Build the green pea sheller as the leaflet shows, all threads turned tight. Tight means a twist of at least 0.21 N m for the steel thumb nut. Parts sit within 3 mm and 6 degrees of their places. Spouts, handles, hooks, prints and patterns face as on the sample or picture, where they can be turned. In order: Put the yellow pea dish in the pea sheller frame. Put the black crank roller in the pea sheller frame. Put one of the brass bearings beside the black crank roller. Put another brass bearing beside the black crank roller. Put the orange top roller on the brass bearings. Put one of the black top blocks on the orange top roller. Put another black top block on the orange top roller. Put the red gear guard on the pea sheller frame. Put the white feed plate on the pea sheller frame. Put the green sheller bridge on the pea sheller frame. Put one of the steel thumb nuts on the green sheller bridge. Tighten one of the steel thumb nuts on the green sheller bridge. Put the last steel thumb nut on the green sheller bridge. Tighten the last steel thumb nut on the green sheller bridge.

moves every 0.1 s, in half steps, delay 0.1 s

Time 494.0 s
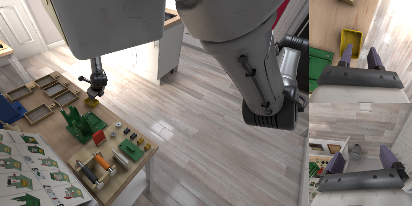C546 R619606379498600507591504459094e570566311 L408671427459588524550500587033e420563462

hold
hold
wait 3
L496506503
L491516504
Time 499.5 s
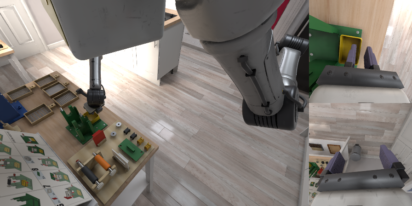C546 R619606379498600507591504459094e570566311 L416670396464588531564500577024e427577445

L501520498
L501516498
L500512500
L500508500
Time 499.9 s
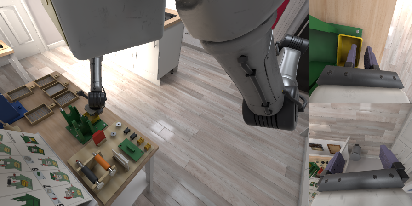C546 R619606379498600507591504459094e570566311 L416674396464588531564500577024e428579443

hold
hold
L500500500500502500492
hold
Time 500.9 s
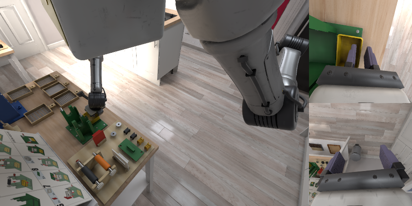C546 R619606379498600507591504459094e570566311 L416674396464588531565500576018e428579442

L500500500500500500492
hold
L500500500500500500496
hold
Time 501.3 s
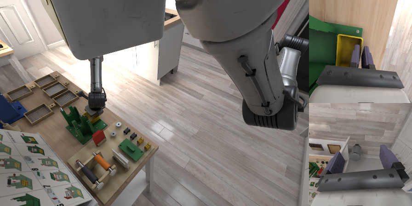C546 R619606379498600507591504459094e570566311 L416674396464588531565500576003e428579442

L500500500500500500497
hold
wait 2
L500494500
L499488497
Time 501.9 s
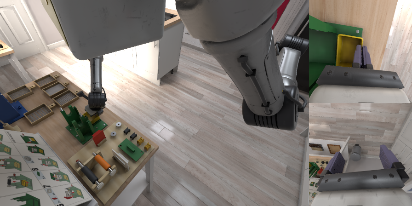C546 R619606379498600507591504459094e570566311 L416674396464588531565500576002e428579443

L498488492500498500500
L497494489500496500500
L498498492
hold
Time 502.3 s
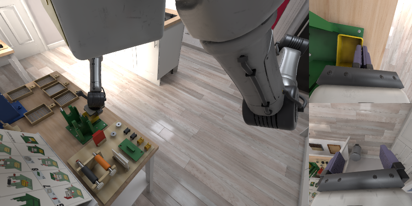C546 R619606379498600507591504459094e570566311 L416672394464588530563500577002e427579443

hold
L498500499
hold
hold
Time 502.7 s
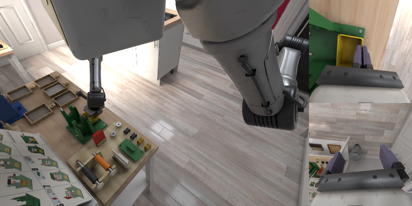C546 R619606379498600507591504459094e570566311 L415672394464588530563500577002e427579442

hold
L501508498500498500500
L499516497
L499518497
L500516500
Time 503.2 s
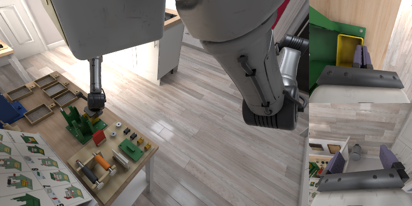C546 R619606379498600507591504459094e570566311 L415675394463588530563500578002e427580441

L500510500
hold
hold
L500502500500500500512
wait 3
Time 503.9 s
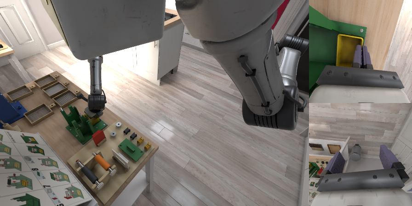C546 R619606379498600507591504459094e570566311 L415676394463588530563500578002e428580440

hold
hold
L500498500
L501486498
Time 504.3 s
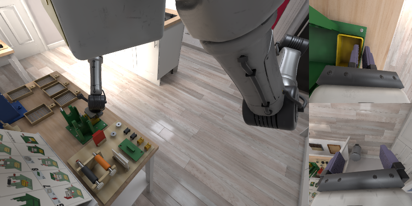C546 R619606379498600507591504459094e570566311 L415676394463588530563500578014e428580440

L504474497497500501528
L516462488491498500500
L531452476482496499500
L549444461474496497500
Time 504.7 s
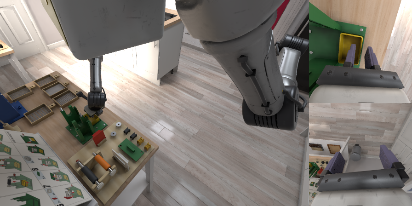C546 R619606379498600507591505459094e570566311 L418670392463590525562503578036e428577445

L559440448470494497500
L555444434476496498500
L545448422487498499500
L530456409497500501500
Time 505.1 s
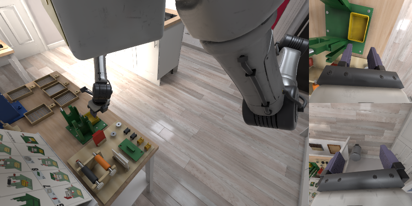C546 R619606379498600507591504459094e570566311 L429658380464593508560517578042e432577447

L520466402
L513478395494498499500
L510488391481496497500
L506498391474496497500
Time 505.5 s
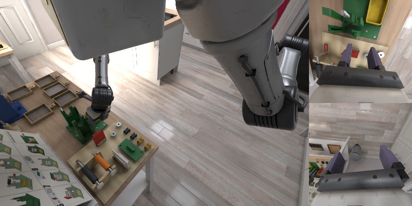C546 R619606379498600507591504459094e570566311 L433651359465593504559519578042e436584433

L506502391474496497500e498520437
L505502388472496496500
L505502388472494496500
L508504390472494496500
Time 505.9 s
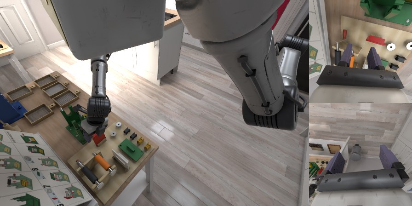C546 R619606379498600507591504459094e570566311 L434652336467593484557533575042e436588419

L512508392473496494500
L518520402478496495500
L524530420486496497500
L521528445491498500500
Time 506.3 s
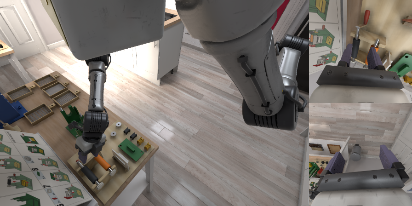C546 R619606379498600507591504459094e570566311 L437655314471590468556543570042e439590404

L517520470
L508510490498500499500
hold
hold
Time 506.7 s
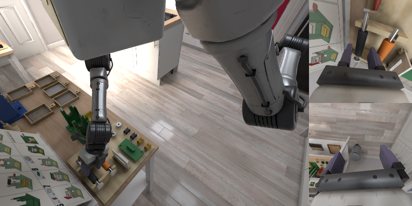C546 R619606379498600507591504459094e570566311 L440658308471589465556545569042e440590400

hold
hold
L496510495
L492520493
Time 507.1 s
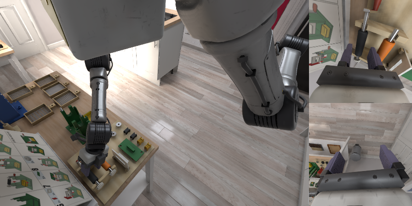C546 R619606379498600507591504459094e570566311 L440659308471589465556545569042e440590400

L490528490
L489532487
L491528488
L491522491
